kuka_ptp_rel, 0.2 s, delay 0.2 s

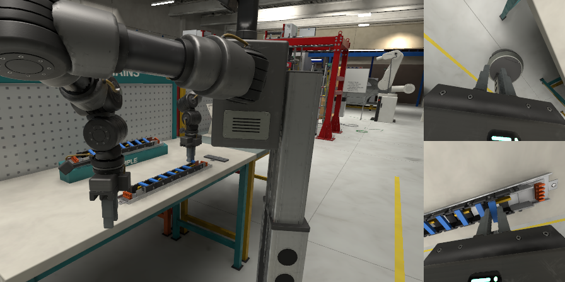R joints 82 78 -118 135 -64 -26 -3, 264 -428 72, 0 0 -100, -58 -82 0, 14. L joints 102 46 -123 139 -67 -13 5, 352 300 146, 1 0 -100, 12 -99 0, 22. Torso joints 857. Base. Camera 96 847 476, 5 -97 -23, -100 -6 4

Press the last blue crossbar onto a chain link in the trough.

R: PTP_REL {A1 -0.65, A2 0.36, A3 -0.24, A4 -0.33, A5 0.91, A6 -0.41, A7 -1.41}
R: GRIP(0.0)
L: PTP_REL {A1 0.06, A2 -0.07, A3 -0.02, A4 0.36, A5 -0.07, A6 -0.16, A7 0.40}
